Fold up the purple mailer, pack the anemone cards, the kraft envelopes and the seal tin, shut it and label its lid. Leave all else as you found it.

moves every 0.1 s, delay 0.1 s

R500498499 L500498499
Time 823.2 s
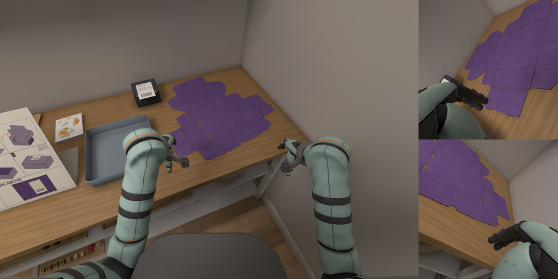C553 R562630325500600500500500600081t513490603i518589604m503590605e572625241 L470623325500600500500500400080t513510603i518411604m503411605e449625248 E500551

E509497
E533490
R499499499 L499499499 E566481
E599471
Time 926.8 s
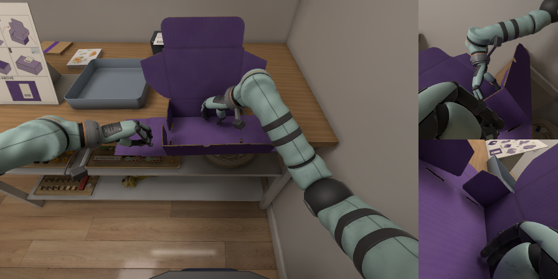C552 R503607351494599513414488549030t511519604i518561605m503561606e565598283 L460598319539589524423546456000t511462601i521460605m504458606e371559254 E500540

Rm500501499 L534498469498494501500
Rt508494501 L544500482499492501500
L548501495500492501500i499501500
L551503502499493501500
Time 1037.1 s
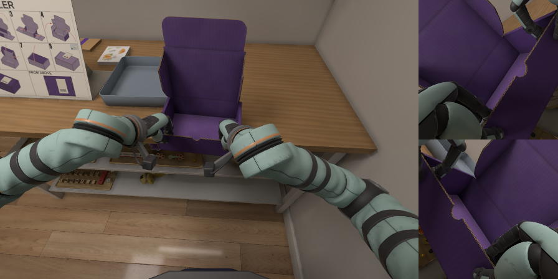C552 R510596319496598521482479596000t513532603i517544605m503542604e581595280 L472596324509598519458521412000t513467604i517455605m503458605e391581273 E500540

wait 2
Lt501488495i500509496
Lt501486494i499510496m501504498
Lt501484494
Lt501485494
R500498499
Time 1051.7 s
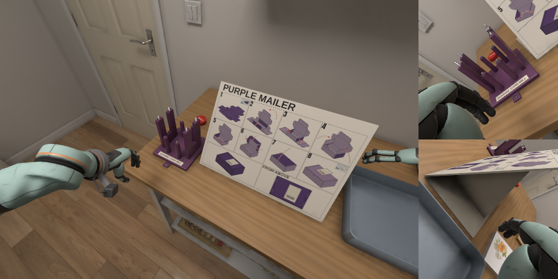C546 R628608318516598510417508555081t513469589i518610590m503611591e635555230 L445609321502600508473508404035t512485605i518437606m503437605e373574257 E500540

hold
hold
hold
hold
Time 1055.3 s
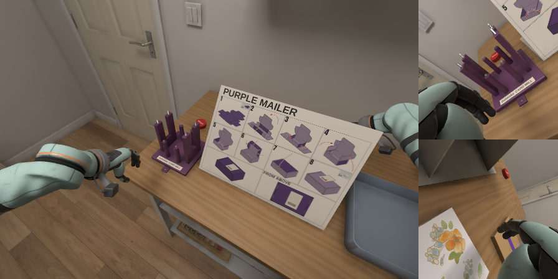C546 R614625364512596527411499545081t513470591i518608591m503609592e615579274 L445608322502600509473509404035t512485605i518437606m503437605e373574259 E500540

R498521496t500504502i500497502m500498501
R499516497t500499499i500499501m500499501
R500513498t500501500i500496502
R500512499t500506504i500494503m500498501
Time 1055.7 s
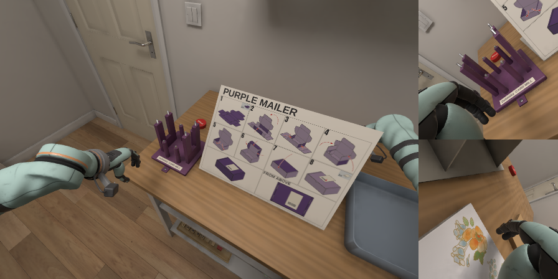C546 R614634363511597524411499545081t513473593i518606593m503607593e612582275 L446608322502600509473509404035t512485605i518437606m503437605e373574259 E500540

R499507499t500499500i500499501m500501500
Rt500504503i500497502m500498501
Rt500497499i500504498m500500501
Rt500497498
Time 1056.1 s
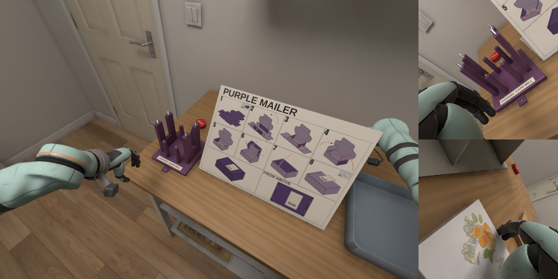C546 R614637363511597524411499545081t512475594i518602595m503606594e610584276 L446608322502600509473509404035t512485605i518437606m503437605e373574259 E500540

Rt501497498i500499501m500499501
Ri500491506m500493505
Ri500488508m500488508
Rm500489508
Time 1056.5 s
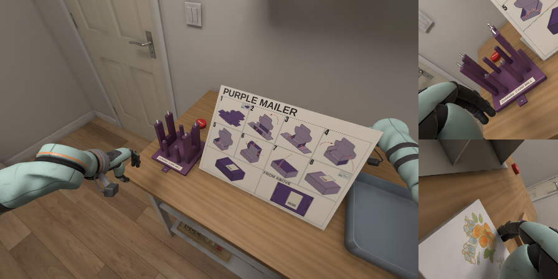C546 R614637363511597524411499545081t513472592i518600597m503603597e610584276 L446608322502600509473509404035t512485605i518437606m503437605e373574259 E500540

Ri500503498m500488507
Rm500488504
Rt500504502i500494502m500500499
Rt500510506i500488506m500498499
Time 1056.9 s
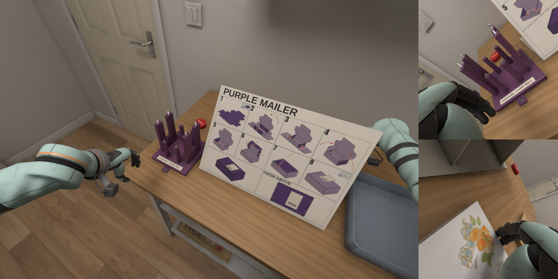C546 R614637363511596524411499545081t513472592i518600597m503594604e610584276 L446608322502600509473509404035t512485605i518437606m503437605e374574259 E500540

Rt500517509i500484507m500496500
Ri500486505m500493501
Rt499511505i500486505
Ri500485505m500492501
Ri500483505m500491501
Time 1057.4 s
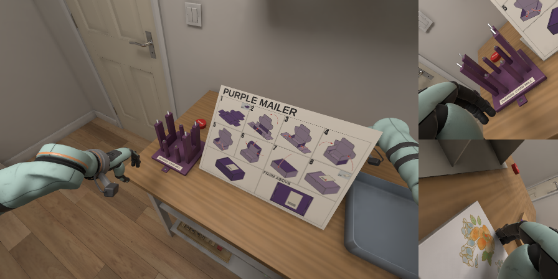C546 R614637363511597524411499545081t513478597i518597600m503596602e610583276 L446608322502600509473509404035t512485605i518437606m503437605e373574259 E500540

hold
hold
Ri499484505m500489502
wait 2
R499496500t499506502i500483506
R499491500
R499486499
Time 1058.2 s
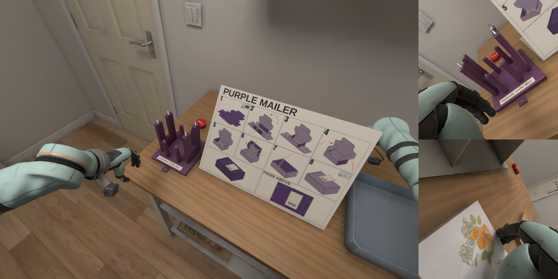C546 R614636363511597523411499545081t514479598i518597600m503596602e610583276 L445608322502600509473509404035t512485605i518437606m503437605e373574259 E500540

R499480498t497505501i499481505m501489502
R500471498
R500464498t496504501i499483505m501488502
R504461495
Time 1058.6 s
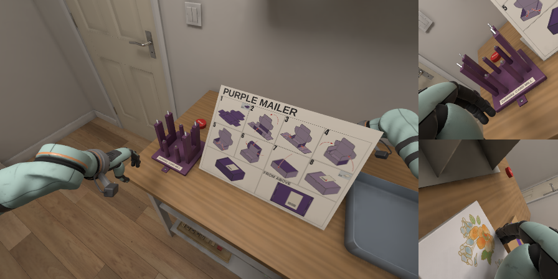C546 R614626363511596524411499545081t515479598i518597599m504596602e613581274 L445608322502600509473509404035t512485605i518437606m503437605e373574259 E500540

R509462490e514481492
R518470481499501500500
R527479474
R531485469500501499500
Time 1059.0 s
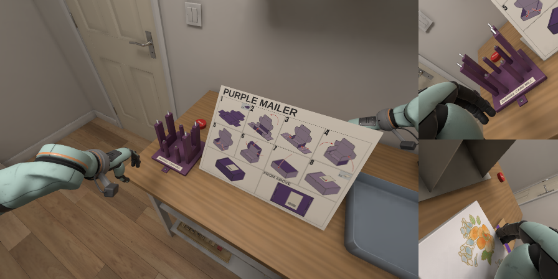C546 R620613357512597523411500546081t514479598i518597600m504596602e620573269 L446609322502600509473509404035t512485605i518437606m503437605e373574259 E500540

R530488466500502499500
R522487462499504500500i499482506m500487503
R511486458499506500500
R499485457500508500500
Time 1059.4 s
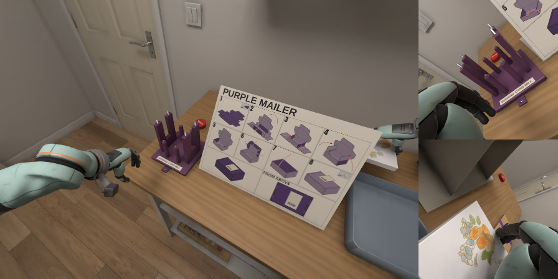C546 R631608342514596522414501551081t514479598i518597600m504596602e628569255 L445609322502600509473509404035t512485605i518437606m503437605e373574259 E500540

R489484458500509501500
R485485463500508501500
R486489471499506501500
R492494483499503501500
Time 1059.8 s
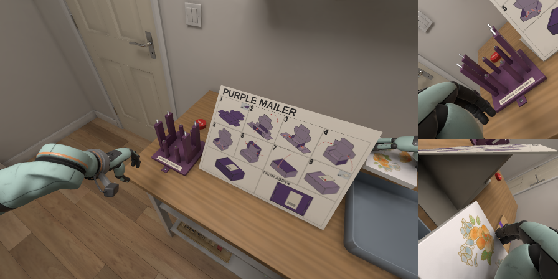C546 R627602326517596521421500561081t514479598i518597600m504596603e635558234 L445608322502600509473509404035t512485605i518437606m503437605e373574260 E500540

R497497494
Ri500481506m501486502
hold
B499500499
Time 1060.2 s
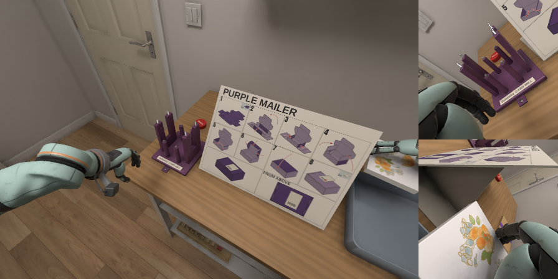C546 R626601323516597520422500562081t514479598i518597600m504596603e635555229 L445609322502600508473509404035t512485605i518437606m503437605e373574259 E500540

B494504493
B483510482
Ri499480506 B471516469
B461522459
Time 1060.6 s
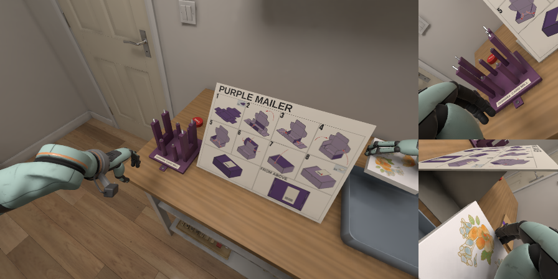C546 R625602322516597520422500562081t514479598i519597600m504596603e635554230 L445609321502600508473508404035t512485605i518437606m503437605e372574256 E500540

B453527451
B449530447
B449531446
B452529448
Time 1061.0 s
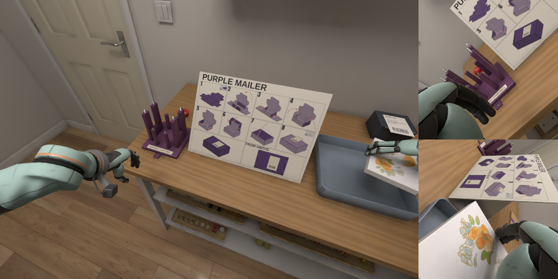C546 R625601323516597521422500562081t514479598i519597600m504596603e636554236 L445608322502600509473509404035t512485605i518437606m503437605e373574260 E500540

B457525453
B465520463
Rt498504501i498479506 B476514474
B488507487
